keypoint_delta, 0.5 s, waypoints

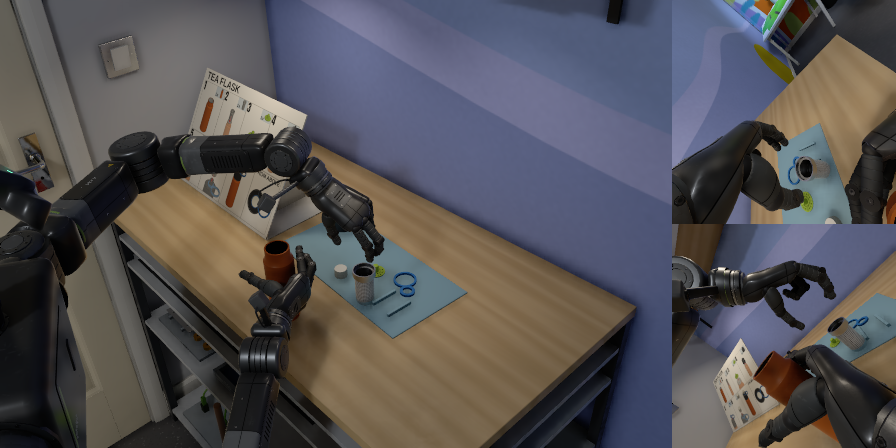R -170 784 1011, -47 -3 88, 88 -5 47, 96, tips 15 -12 123, 21 106 124, 4 106 125, -13 107 122, -28 104 102. L -13 754 1014, 16 96 22, -80 0 60, 66, tips 15 -6 125, 24 -87 126, 7 -88 126, -10 -40 66, -21 -39 60. Base. Camera 900, -4 57 82, 100 6 0

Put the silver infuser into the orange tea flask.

R493499519497501495495501499 L508532501499500503505499496t500500500i500500500m500500500r500500500l500500500 B500500500
